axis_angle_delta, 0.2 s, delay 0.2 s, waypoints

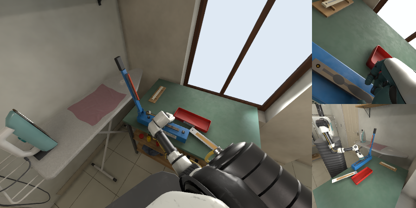R 427 -364 78, 0 0 -100, 50 -87 0, 17, tips 17 24 106, 17 69 107, 6 43 74, -10 40 66, -21 39 60. Base. Head -33 46. Camera 59 -47 792, 58 -37 -72, -54 -84 0

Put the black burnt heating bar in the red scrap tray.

position: 0.0 0.1 -1.8; rotation: -0.17 -0.27 -0.95 0.4; gripper: 1.7; thumb: 0.0 0.0 0.0; index: 0.0 0.1 0.0; middle: 0.0 0.0 0.1; ring: 0.0 0.0 0.0; little: 0.0 0.0 0.0
base: 0.0 0.0 0.0
head: 0.6 -0.1
